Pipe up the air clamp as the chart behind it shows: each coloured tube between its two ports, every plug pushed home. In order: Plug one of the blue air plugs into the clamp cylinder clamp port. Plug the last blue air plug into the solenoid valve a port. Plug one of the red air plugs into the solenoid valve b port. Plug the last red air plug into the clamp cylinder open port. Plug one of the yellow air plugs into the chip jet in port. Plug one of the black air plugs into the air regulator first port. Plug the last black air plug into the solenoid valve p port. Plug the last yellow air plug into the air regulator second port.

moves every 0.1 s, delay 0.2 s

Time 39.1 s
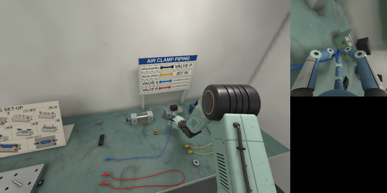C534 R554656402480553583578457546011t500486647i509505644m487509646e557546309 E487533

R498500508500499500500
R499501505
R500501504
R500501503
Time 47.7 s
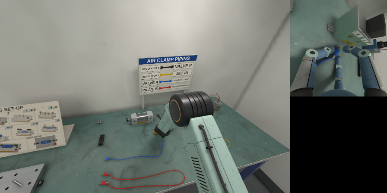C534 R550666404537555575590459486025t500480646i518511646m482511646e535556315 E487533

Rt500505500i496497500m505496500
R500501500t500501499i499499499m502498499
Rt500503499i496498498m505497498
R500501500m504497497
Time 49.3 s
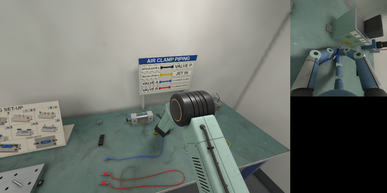C534 R551664404537555575590458486008t500486646i506504643m489508646e535555314 E487533

R500486500
R500489500
R500494500
hold
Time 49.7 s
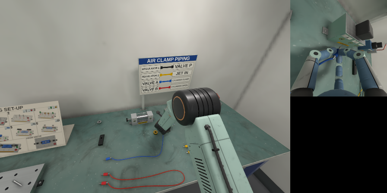C534 R551658404537555575590459486007t500486646i506504643m489508646e536551311 E487533

hold
Rt500506497m504492497
R499499499
R494493495500499500500
R488488489500496500500
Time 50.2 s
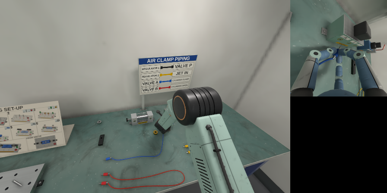C534 R551657404537555575590458486007t500486646i506504643m489508646e536550311 E487533

R481488482501491500500
R476491477501487500500
R474495476500484500500
R475499478500483500500i499499499m505492496
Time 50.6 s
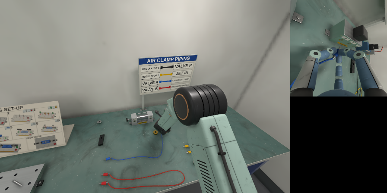C534 R545653399532554578591458492007t500486646i506504643m489508647e535545306 E487533

R476501478500483500500
R476500478500482500500m504492496
R476501479501482500500
R477502482501483500500
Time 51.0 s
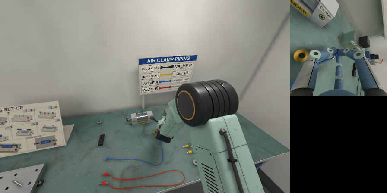C534 R534652389512554583590458514007t500486646i505503643m489508646e535540301 E487533

R477505491500485500500
R479508500500487500500
R485509509500491500500
R493507513
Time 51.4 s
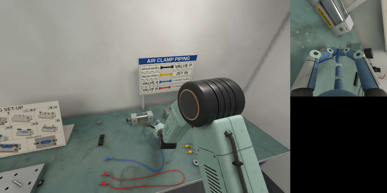C534 R522653382491553584583458536007t500486646i505503643m488508646e535538300 E487533

R497504509
R499501504500499500500
hold
hold
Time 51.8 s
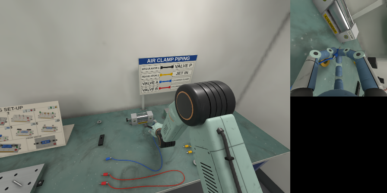C534 R518656386485553583580458542007t500486646i505503643m488508646e535542303 E487533

hold
Rt501507497
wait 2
R498500508
R496500516
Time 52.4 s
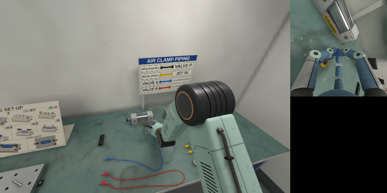C534 R518656386484553583580458543007t500486646i505503643m488508646e535542303 E487533

R495500519499500501500
R494500520
R495500518
R496500515
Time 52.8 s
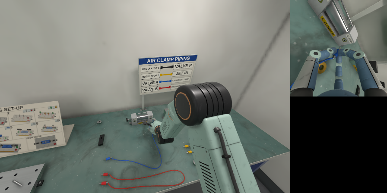C534 R517656392484554583580458543007t500486646i505503643m488508646e535543305 E487533

R498500510
R499500506
R500500504
R501501503
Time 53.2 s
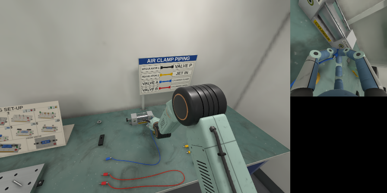C534 R515656398484554583580459543007t500486646i505503643m488508646e535546307 E487533

R501502502
R500501502
R499500503
R499500503
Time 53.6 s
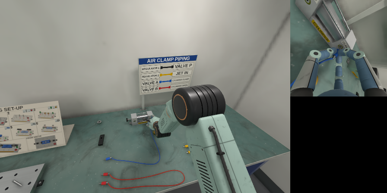C534 R515656400484554583580459543007t500486646i505503643m488508646e535547308 E487533

R499500503
R499500503
R499500504
R499500504
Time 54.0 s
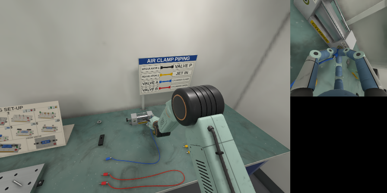C534 R515657401484554583580459543007t500486646i505503643m488508646e534547308 E487533

R499499504
R499499504
R500500504500500500500
hold
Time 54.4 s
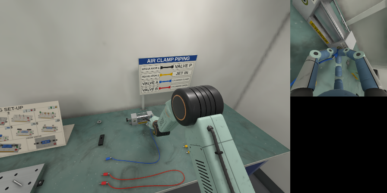C534 R514657402484554582580459543007t500486646i505503643m487507646e534547308 E487533

hold
hold
R499500502
R499500503
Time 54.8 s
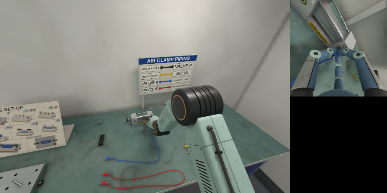C534 R514657403484554582580459543007t500486646i505503643m487507646e534548309 E487533

R499499504
hold
R499500504m506494497
R499500505
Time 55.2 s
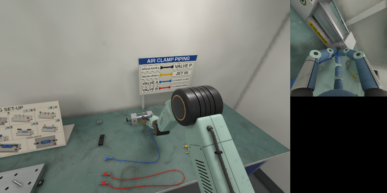C534 R514656403484555582580459543007t500486646i505503643m487507646e534548309 E487533

hold
hold
hold
Rt500503499m503497499
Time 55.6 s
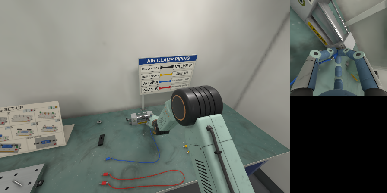C534 R514656404484554582580459543007t500486646i505503643m487507646e534548309 E487533

Rt500499500m501500500
Rt500498500i502501500m498501500
Rt500496500i504502501m496502500
Rt500494500i508505502m494503500
Rt500494500i509505503m494503500
Ri512507504m498502500
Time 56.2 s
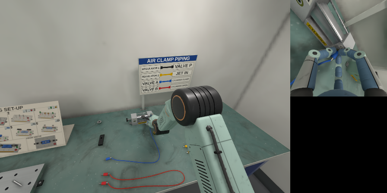C534 R514656404484554582580459543012t500483646i507504643m485508646e534548309 E487533

Rt500499500i513507505
Ri515508505
Ri516509505
R501500500503500500500i517509506
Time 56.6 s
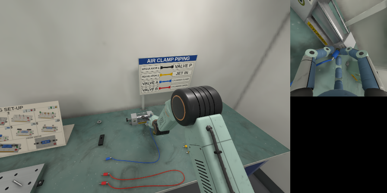C534 R514657404484554582580459543021t500479646i511506643m481511646e534548309 E487533

R502501496509499501500i517510506
R503503493513499503500i516510506
R503505491514499503500i513508504
R503506490514498503500i508505503
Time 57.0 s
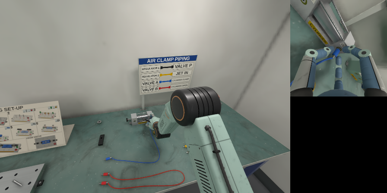C534 R515657402482547586580456540028t500479646i520511646m481511646e534549310 E487533

R503508489513498503500i497499500
R502507491510499502500i491495498
R501504496505499501500i490494497
hold
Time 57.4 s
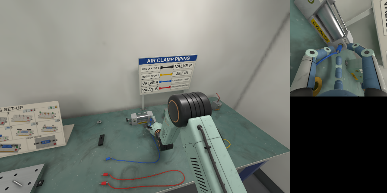C534 R516659398479529593581452533034t500479646i528516649m481511646e534557315 E487533

hold
Ri498499499
Rt500504500i495497499m504498500
Ri495497500
R500500501t500504500m504498500
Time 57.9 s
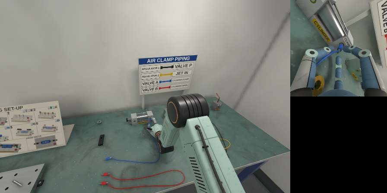C534 R516660397478526594581452533027t500479646i519511647m482511646e534559317 E487533

Rt500504500i496498500m504497500
R500500501t500504500i496497500m504497500
Rt500504500i496497500m504497500
R500499501t500504500i496497500m504498500
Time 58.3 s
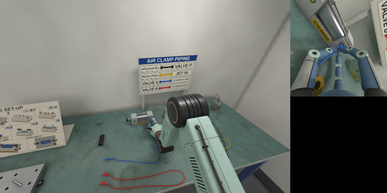C534 R516660398478526594581452533016t500484646i514508647m486508647e534559317 E487533

Rt500504500i500500499m504498500
R499499502t500505500i500500499m504498500
R499499504t500505500m504497500
R499499505t500503500m505497500
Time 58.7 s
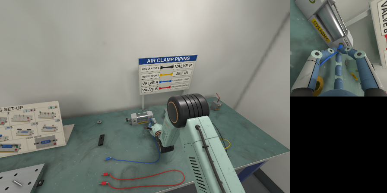C534 R516659398478526594581452533008t500488647i512507647m491505647e534559317 E487533

R498499507t500503498i497497499m504498498
R497500509t500507497i493495497m508495495
R497500512
R496500514t500507497
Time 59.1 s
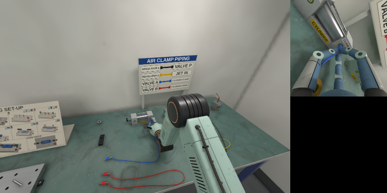C534 R516659399478526594581452533005t500490647i511507646m493504647e534559317 E487533

R497500513
R497499514
R497500515
R497500513t500505498i495496498m506498497
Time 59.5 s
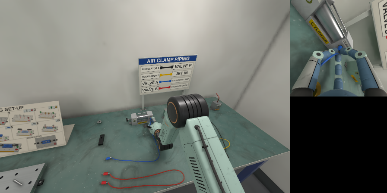C533 R515659401478527594581452533004t500490647i510507645m492503646e533560318 E487533

R498500510t500498499i501499500m499502499
R498500507t500491500i507503501m491507500
R499500504t500488500i509504501m489508501
R500500499t500488501i509504501m488509502
R502500493i505502501m493505501
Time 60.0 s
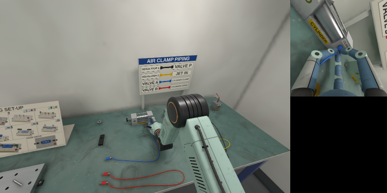C534 R515659401478526594581452533009t500488645i512508646m490504645e534560317 E487533

R502499493t500499500i502501500m498502500
R501500497
Rm501499500
hold
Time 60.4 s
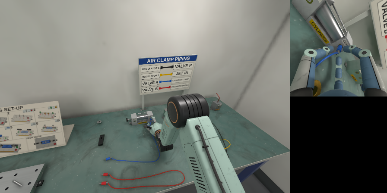C534 R516659399478526594581452533031t500476646i520511647m480512647e534559317 E487533

hold
R501490493500499500500
R501480485500497500500
R497477478499492500500
R491479473498486499500
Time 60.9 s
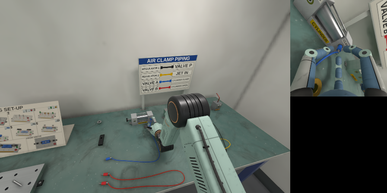C534 R516657398477526594581452533029t500477646i520511646m481511647e534557316 E487533

R486488474497482499500
R483496477496481499500
R481499479497480498500
R480500479497480498500
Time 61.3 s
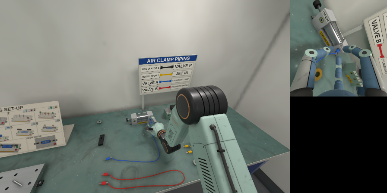C534 R512649387461529587573452548029t500477646i520511646m481511647e539548310 E487533

R481500479497481498500
R481500479497480497500
R481500480498480497500
R480500480498480497500
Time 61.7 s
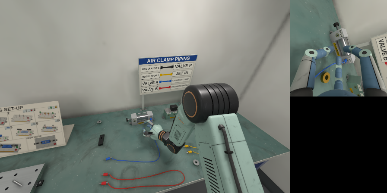C534 R503649377439534572555453569029t500477646i520511646m481511647e542545307 E487533

R480500480498480497500
R480500479498480497500
R480500479498480497500
R480500480498481497500
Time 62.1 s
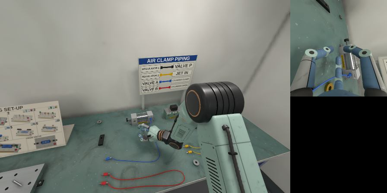C534 R494649368423539550531453583029t500477646i520511646m481511647e543543306 E487533

R481500480498481497500
R480500480499481497500
R479500480499481497500
R479500479499481497500
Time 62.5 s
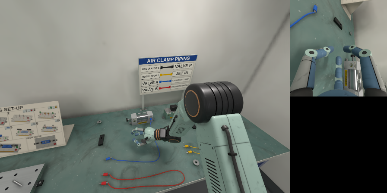C534 R485649358414544525503455589029t500477646i520511646m481511647e542543306 E487533

R480499480500481496500
R479500480500481496500
R477502479500481497500
R475506478501481497500
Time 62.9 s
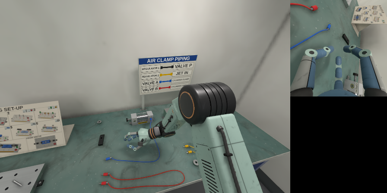C534 R475649348413549500475456586029t500477646i520511646m481511647e538544306 E487533

R470514478501483497500
R468521481500487498500
R474521486500492499500
R483516492
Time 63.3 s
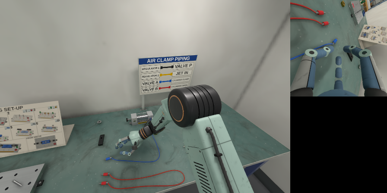C534 R464652339419553477450457576029t500477646i520511646m481511647e530547307 E487533

R492508497500499500500
R497503499
hold
hold
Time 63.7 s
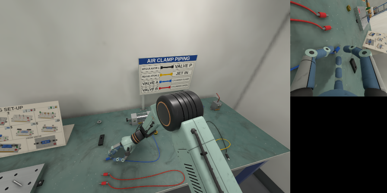C534 R456659334421554470444458572029t500477646i520511646m481511647e524553309 E487533

hold
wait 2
R491501501501502500500t500502499i498499499m503498498
R483503502501504500500t500505498i493496497m508496497
R482507501500504500500t500501499i498499499m502499499
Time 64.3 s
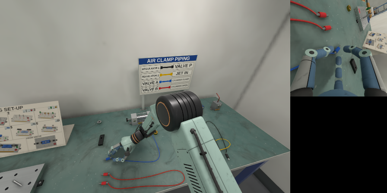C534 R455660334421554471445458572029t500477646i520511646m481511647e524553309 E487533

R486510501500503500500t500503499i495497498m505497498
R492511501500502500500t500498502i503502502m496502502
R496510500
R499508499
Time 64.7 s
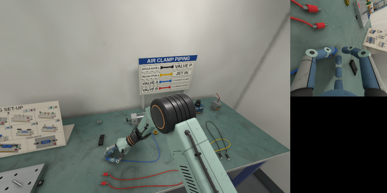C534 R449663335420554475448458574019t500481645i515509644m486508644e520555309 E487533

R500505499t500499500
hold
hold
hold
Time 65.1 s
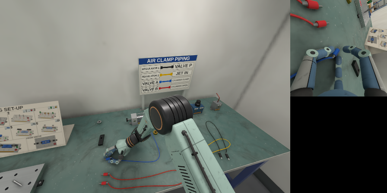C534 R448666335420554475448458574026t500479646i518511646m482510647e519558311 E487533

Rt500504500i496498500m504497500
hold
R500500501i496497500m504497500
Rt500504500i496497500m505498500
Rt500504501i496497500
Rt500502499i496498498m504498498
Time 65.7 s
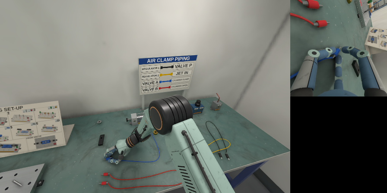C534 R448666335420554475448458575018t500483646i515509647m485508647e519558311 E487533

Rt500504497i494497496m507495495
hold
Rt500507498i495497498m506494497
R500501500t500507498m504494498
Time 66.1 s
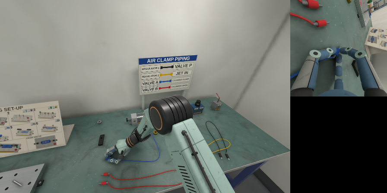C534 R448666335420554475448458574011t500485646i510506645m489508646e519558311 E487533

hold
R500502500m504493497
hold
hold
